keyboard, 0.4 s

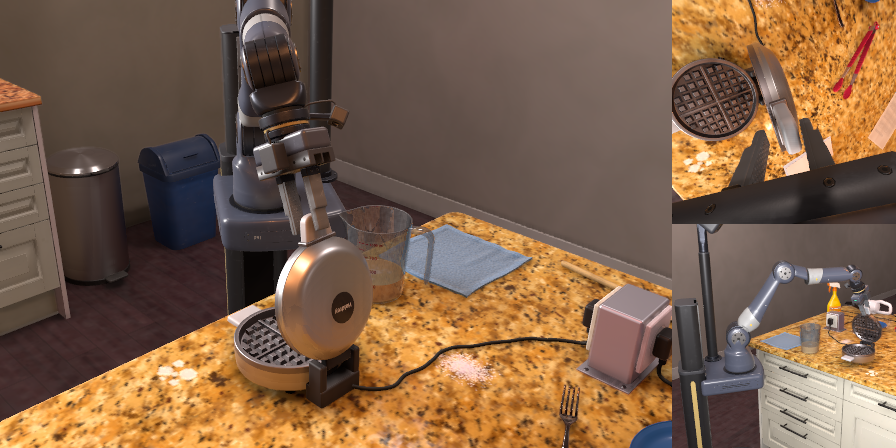R -28 421 896, 25 88 -40, 67 -46 -59, 36. Camera 682, 1 43 90, 100 -2 0

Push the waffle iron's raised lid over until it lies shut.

> a48 f34 w47 k4 q1 l12 x1
